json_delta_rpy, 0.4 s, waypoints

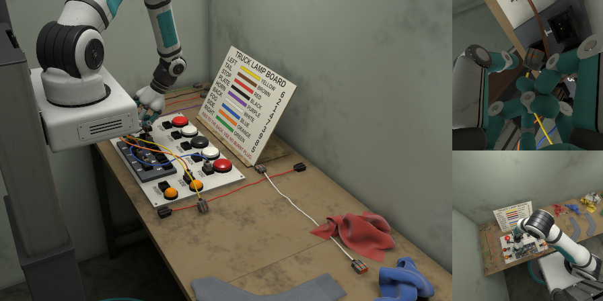R 288 333 107, -55 10 -83, 1 -99 -13, 26, tips 0 -32 145, 25 -8 108, -4 -6 133, -14 20 147, 20 6 93. Base. Camera -124 -1027 894, 41 73 -54, 87 -49 1

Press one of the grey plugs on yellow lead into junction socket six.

{"arm": {"position": {"x": -0.6, "y": 3.9, "z": 26.4}, "rotation": {"roll": -10.1, "pitch": -11.9, "yaw": 22.3}, "grip": 0.17, "thumb": {"thumb_x": 0.0, "thumb_y": -2.7, "thumb_z": 1.3}, "index": {"index_x": 0.2, "index_y": 0.4, "index_z": 0.7}, "middle": {"middle_x": -0.2, "middle_y": 0.2, "middle_z": 0.3}, "ring": {"ring_x": 0.0, "ring_y": -0.2, "ring_z": 0.0}, "little": {"little_x": -0.6, "little_y": 0.3, "little_z": 1.0}}, "base": {"forward": 0.0, "left": -0.1, "turn_left": 0.0}}
